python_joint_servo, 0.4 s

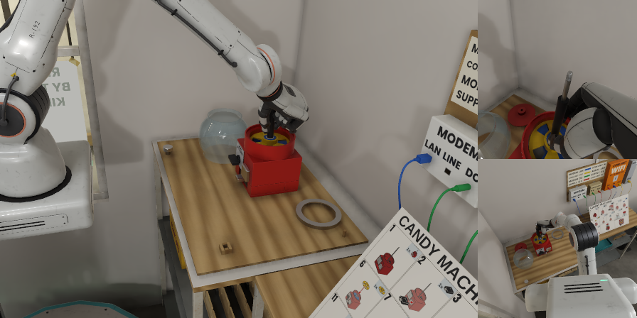R joints 8 21 109 54 40 -70, 669 86 193, -7 42 -90, 98 18 0, 0, tips 20 54 176, 23 86 176, 9 64 89, -14 61 80, -31 59 72. Torso joints 589. Base. Camera 248 -882 701, 28 81 -51, 95 -30 5
arm.servo_j([0.131, 0.371, 1.902, 0.945, 0.699, -1.220])
arm.gripper.move(0.000)
arm.move_thumb(0.020, 0.054, 0.176)
arm.move_index(0.023, 0.086, 0.176)
arm.move_middle(0.009, 0.064, 0.089)
arm.move_ring(-0.014, 0.061, 0.080)
arm.move_little(-0.031, 0.059, 0.072)
torso.move(0.589)
base.move(0.000, 0.000, 0.000)

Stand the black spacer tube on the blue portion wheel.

arm.servo_j([0.129, 0.373, 1.902, 0.947, 0.696, -1.222])
arm.gripper.move(0.001)
arm.move_thumb(0.020, 0.053, 0.176)
arm.move_index(0.023, 0.088, 0.176)
arm.move_ring(-0.014, 0.061, 0.079)
